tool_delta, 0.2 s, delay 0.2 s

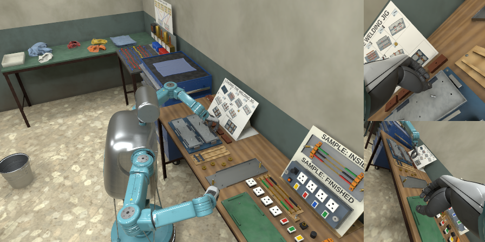R 101 1007 790, 12 97 23, 43 -26 87, 22, tips 15 29 124, 22 65 125, 4 65 125. L 174 1120 1474, 1 100 0, -92 1 -39, 10, tips 15 -34 125, 21 -60 125, 4 -60 125. Base. Camera 1198, -2 57 82, 100 4 0

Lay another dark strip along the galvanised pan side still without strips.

R500500500500500500501t500500500i500500500m500500500 L574578492500500500501t500500500i500500500m500500500 B500500500
